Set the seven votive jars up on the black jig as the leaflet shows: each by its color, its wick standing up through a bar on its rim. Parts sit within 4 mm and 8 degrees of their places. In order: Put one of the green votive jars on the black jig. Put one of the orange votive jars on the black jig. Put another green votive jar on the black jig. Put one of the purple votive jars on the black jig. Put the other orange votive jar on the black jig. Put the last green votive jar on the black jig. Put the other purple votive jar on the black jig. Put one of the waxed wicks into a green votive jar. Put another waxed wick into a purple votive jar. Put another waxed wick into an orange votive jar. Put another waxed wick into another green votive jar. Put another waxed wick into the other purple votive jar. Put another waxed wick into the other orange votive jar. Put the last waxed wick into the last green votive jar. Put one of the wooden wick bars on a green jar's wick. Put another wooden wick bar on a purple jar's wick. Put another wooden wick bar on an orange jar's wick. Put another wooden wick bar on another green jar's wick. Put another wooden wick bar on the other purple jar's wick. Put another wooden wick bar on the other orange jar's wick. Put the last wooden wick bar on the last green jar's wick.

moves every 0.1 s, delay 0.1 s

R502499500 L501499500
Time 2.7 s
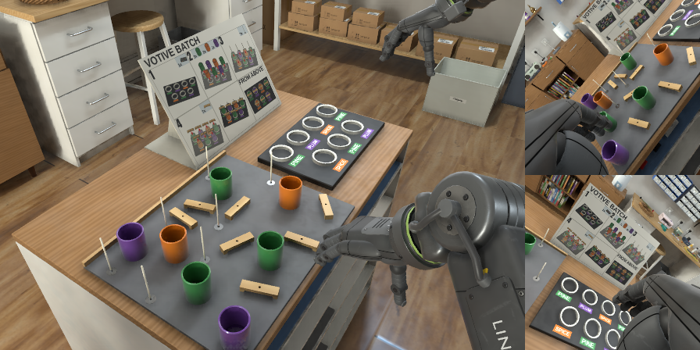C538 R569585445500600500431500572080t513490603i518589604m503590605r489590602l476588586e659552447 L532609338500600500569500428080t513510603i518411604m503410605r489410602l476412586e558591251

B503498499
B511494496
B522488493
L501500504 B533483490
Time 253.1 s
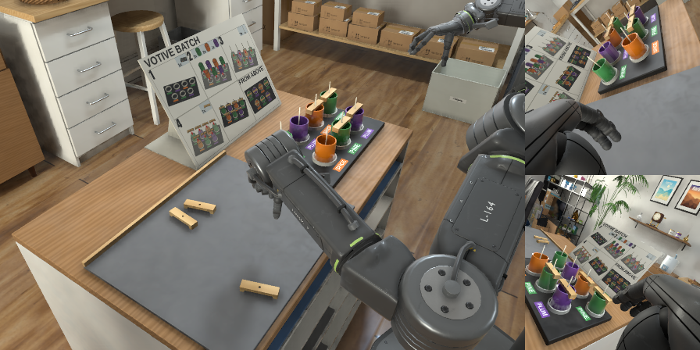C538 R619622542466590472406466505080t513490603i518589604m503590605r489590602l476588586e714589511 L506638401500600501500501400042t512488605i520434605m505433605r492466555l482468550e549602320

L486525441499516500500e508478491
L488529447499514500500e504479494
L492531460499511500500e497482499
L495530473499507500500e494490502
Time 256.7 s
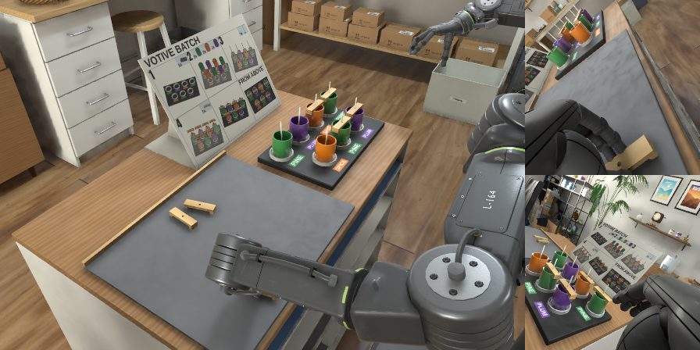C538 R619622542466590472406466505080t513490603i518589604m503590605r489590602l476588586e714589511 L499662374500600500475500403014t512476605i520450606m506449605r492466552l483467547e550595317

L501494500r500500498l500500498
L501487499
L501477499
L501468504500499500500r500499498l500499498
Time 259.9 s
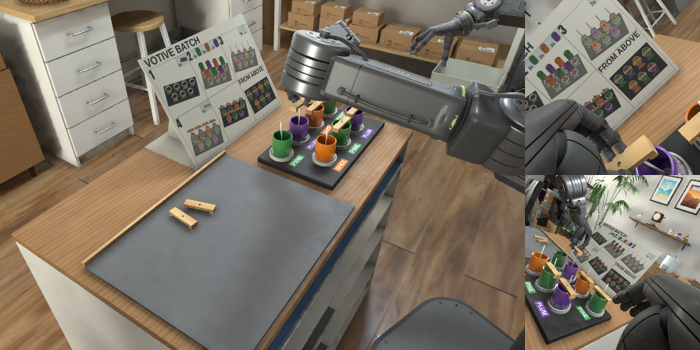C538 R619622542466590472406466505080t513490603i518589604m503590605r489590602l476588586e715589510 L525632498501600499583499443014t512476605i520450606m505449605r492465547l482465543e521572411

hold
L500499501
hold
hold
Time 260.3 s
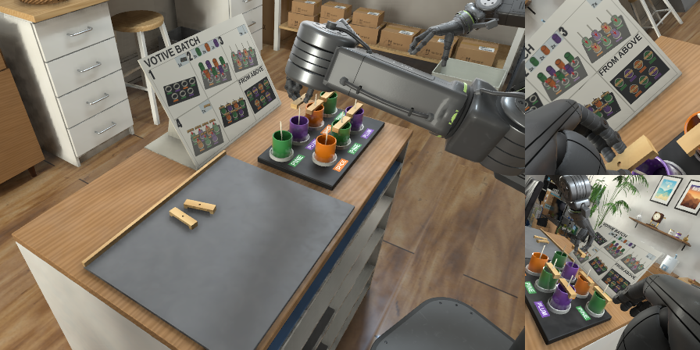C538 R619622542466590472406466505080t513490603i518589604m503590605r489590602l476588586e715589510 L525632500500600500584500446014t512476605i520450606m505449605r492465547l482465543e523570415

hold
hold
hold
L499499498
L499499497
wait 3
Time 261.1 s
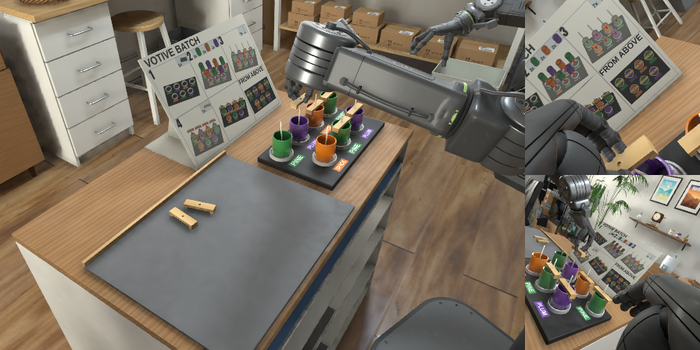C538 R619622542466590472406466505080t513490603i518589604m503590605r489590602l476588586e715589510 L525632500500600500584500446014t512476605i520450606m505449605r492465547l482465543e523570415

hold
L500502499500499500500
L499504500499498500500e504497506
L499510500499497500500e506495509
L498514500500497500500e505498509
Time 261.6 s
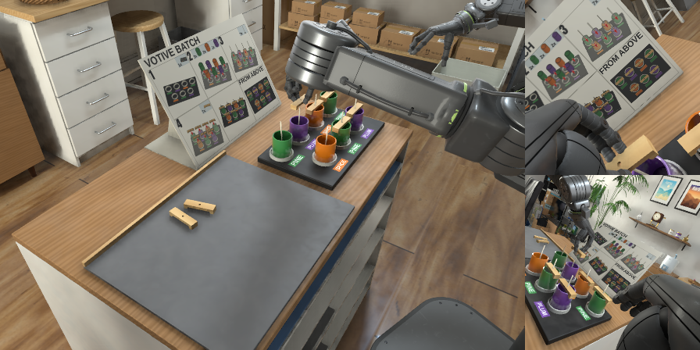C538 R619622542466590472406466505080t513490603i518589604m503590605r489590602l476588586e715589510 L525633500500600500585500447014t512476605i520450606m505449605r492465547l482465543e523570416

L499518500
L500520499
L500521499
L501520498
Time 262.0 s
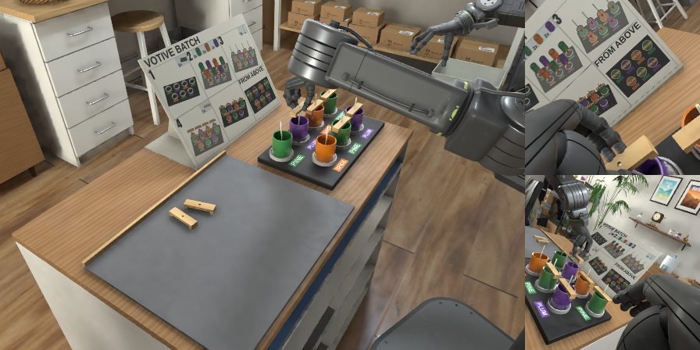C538 R619622542466590472406466505080t513490603i518589604m503590605r489590602l476588586e715589510 L524639500500600500586500449014t512476605i520450606m505449605r492465547l482465543e524570418

L501518498
L501515498
L500511499
L500507499
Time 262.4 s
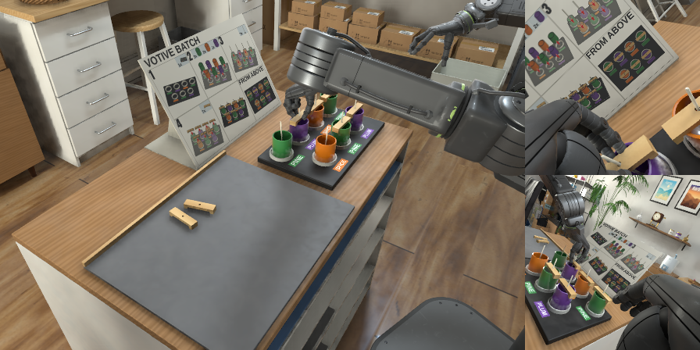C538 R619622542466590472406466505080t513490603i518589604m503590605r489590602l476588586e715589510 L525645500500600500586500449014t512476605i520450606m505449605r492465547l482465543e524574419

L500504499
hold
hold
hold
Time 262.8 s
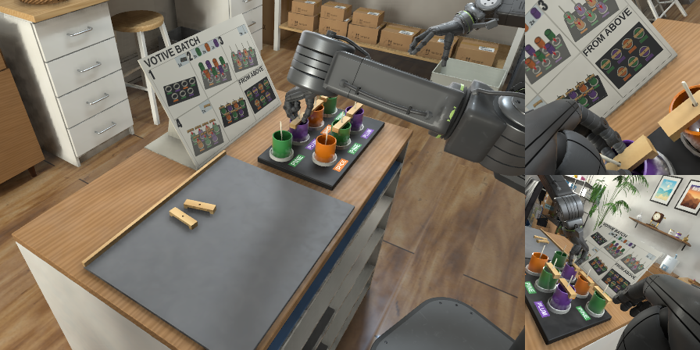C538 R619622542466590472406466505080t513490603i518589604m503590605r489590602l476588586e715589510 L524647500500600500586500449014t512476605i520450606m505449605r492465547l482465543e524575419

Lt501492498i500504499m500503499r500499500
Lt500497500i500502500m500501500
L500500499t500501500i500499500m500499500r500501500
Lt500501500i499499500m500499500r500501500
Lt500502500i499498500m500498500
Lt500502500i500497500m500497500
L500495498t500505500i500493500m500494500r500500501l500501501
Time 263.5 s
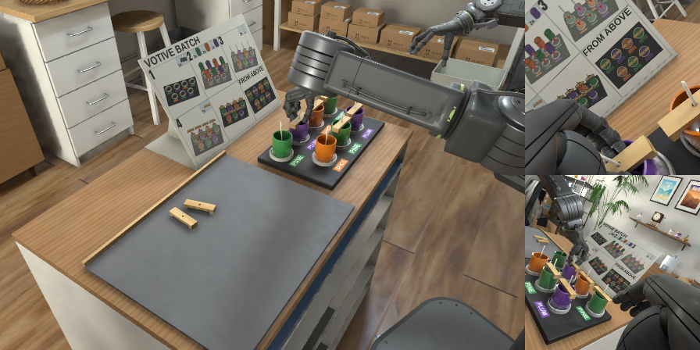C538 R619622542466590472406466505080t513490603i518589604m503590605r489590602l476588586e715589510 L525647500500600500586500449017t512478605i520448606m505448606r492465548l482465543e524575419

L500488498t501510500i500487500m500488500l500501503
L500477498i500487500m500488500r500501505e501487498
L499468499t500505500i500492499r500501504l501502503e502482497
L498465497500501501500l501501504
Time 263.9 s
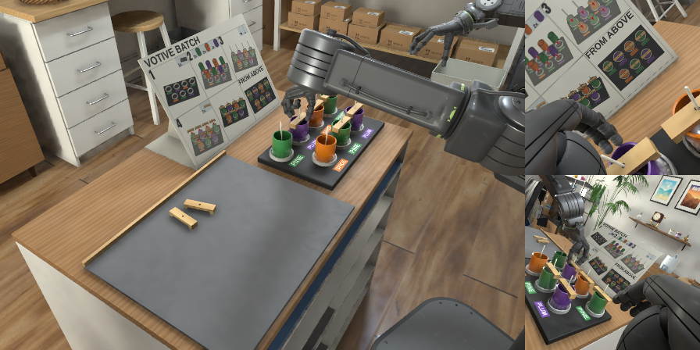C538 R619622542466590471406466505080t513490603i518589604m503590605r489590602l476588586e715589510 L525644500500600500586500449037t513487605i520436606m505436606r492466550l482466545e524573419

L496469494500503500500r500500502
L489477486500507500500l500500502
L482486477500511500500r500500502l500500501
L474492468500516500500
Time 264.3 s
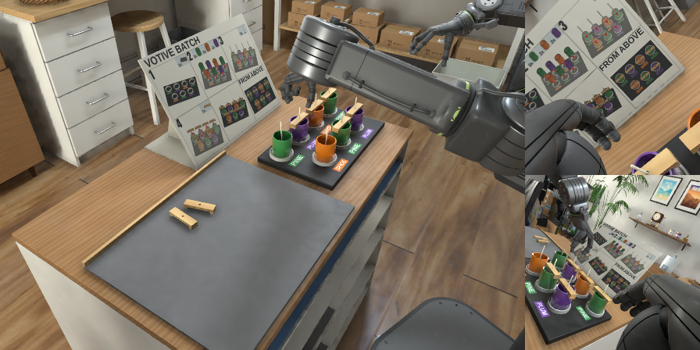C538 R619622542466590471406466505080t513490603i518589604m503590605r489590602l476588586e715589510 L523634498500600500584500446042t512488605i520433605m505433605r492466553l482467549e523568415

L470496463500519500500r500500502e483503448
L468497460500521500500e486503447
L468498460500521500500
L468499460500521500500
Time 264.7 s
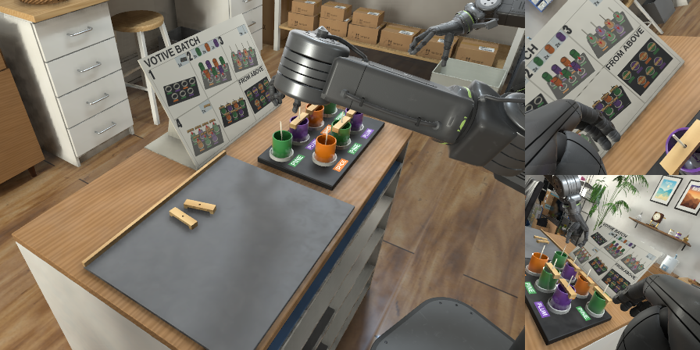C538 R619622542466590471406466505080t513490603i518589604m503590605r489590602l476588586e715589510 L514632488499600500571501430042t512488605i520433605m505433605r492466555l482467550e517568398

L467499460500521500500
L467500460500521499500
L467500460500521500500
L467501460500521500500
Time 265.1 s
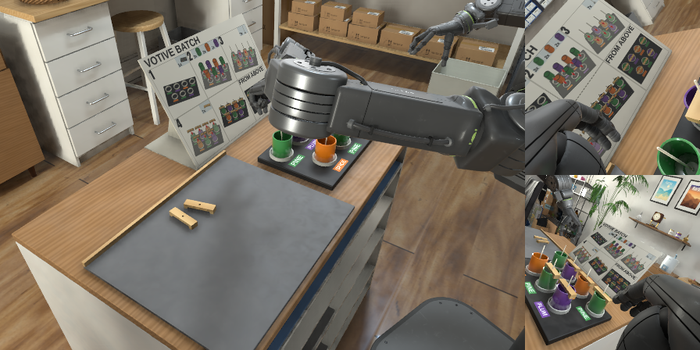C538 R619622542466590471406466505080t513490603i518589604m503590605r489590602l476588586e715589510 L503631474499600500552500414042t512488605i520433605m505433605r492466556l482467550e515571380

L468502460500521500500
L468504460500521500500
L468505460500521500500
L467507460500521501500
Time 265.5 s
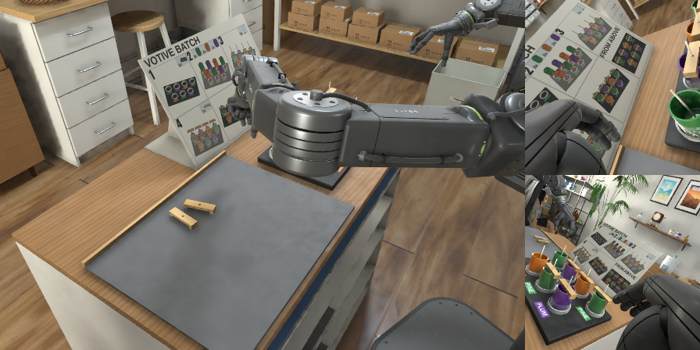C538 R619622542466590472406466505080t513490603i518589604m503590605r489590602l476588586e715589510 L491632461500600500530500404042t512488605i520433605m505433605r492466556l482467550e516577367

L468508460500521501500
L468511461499521501500e501507495
L469513461499521500500e500506500
L469518462500521500500e498508506
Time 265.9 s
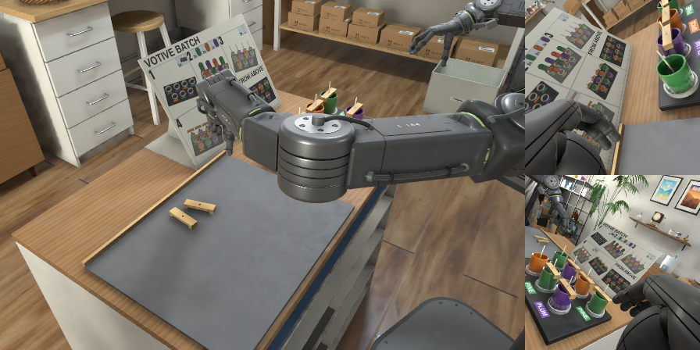C538 R619622542466590472406466505080t513490603i518589604m503590605r489590602l476588586e715589510 L480635448500600500506500400042t512488605i520433605m505433605r492466556l482467550e517581361

L470522463500520500500e496509513
L472529466500518501500
L477534471500516501500
L484535479500512501500
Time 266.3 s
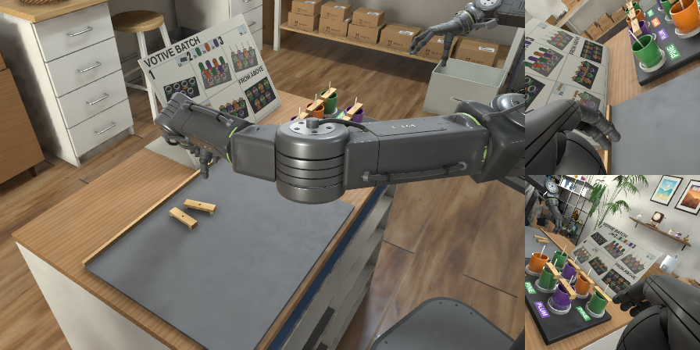C538 R619622542466590472406466505080t513490603i518589604m503590605r489590602l476588586e715589510 L469642436500600500483500402042t512488605i520433605m505433605r492466556l482467550e516584364

L490532487
L495524493
L499516497499501501500
L501508499
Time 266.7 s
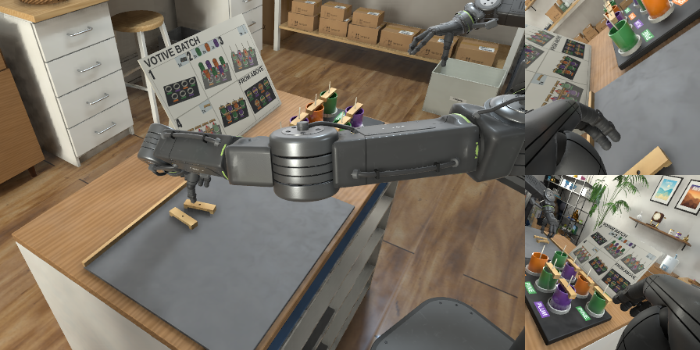C538 R619622542466590472406466505080t513490603i518589604m503590605r489590602l476588586e715589510 L465654430500600500472500404042t512488605i520433605m505433605r492466556l482467550e515589370

L501503499
L501500499500500500500
hold
hold
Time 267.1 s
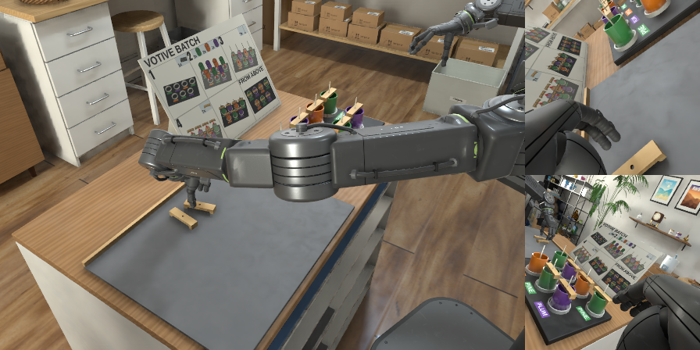C538 R619622542466590472406466505080t513490603i518589604m503590605r489590602l476588586e715589510 L465656430499600500472500404042t512488605i520433605m505433605r492466556l482467550e515590371

hold
hold
L501499500
L502499500
hold
L502499500
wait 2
L500503500t500495500i500505500m501505500
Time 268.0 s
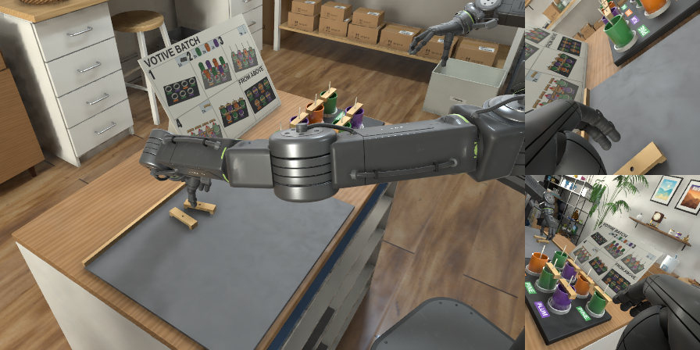C538 R619622542466590472406466505080t513490603i518589604m503590605r489590602l476588586e715589510 L465656430500600500472500404042t512488605i520433605m505433605r492466556l482467550e515590370

L500508500
L500513500t500495500i500505500m500505500
L501515500t500494500i500505500m500506500
L501514500i500505500m500506500
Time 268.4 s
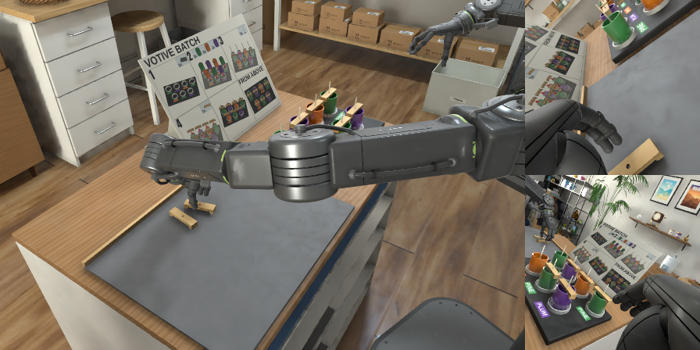C538 R619622542466590472406466505080t513490603i518589604m503590605r489590602l476588586e715589510 L465659430500600500472500404032t512483605i520439605m505439605r492466556l482467550e515591372

L501510500t500494500i500505500m500506500
Lt500494500i500505500m500506500
Lt500494500i500505500m500506500
Lt500494500i500505500m500506500
